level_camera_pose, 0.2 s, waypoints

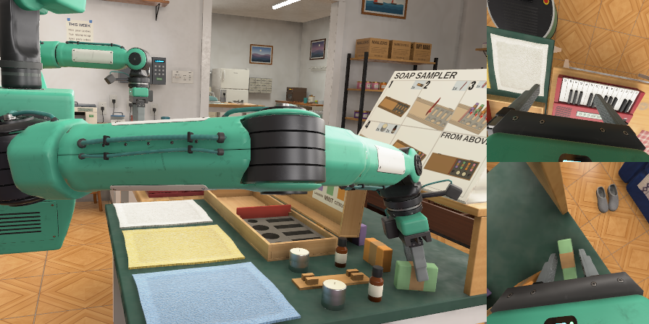R 357 336 790, 30 95 -2, -8 1 -100, 44. L -337 140 1397, 0 100 0, -36 0 93, 110. Base. Camera 379, 1 17 98, 100 -5 0
R589584448530595498492501400044 L416535599500600500464500593110 B500500500

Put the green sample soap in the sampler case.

R589584448530595498492501400039
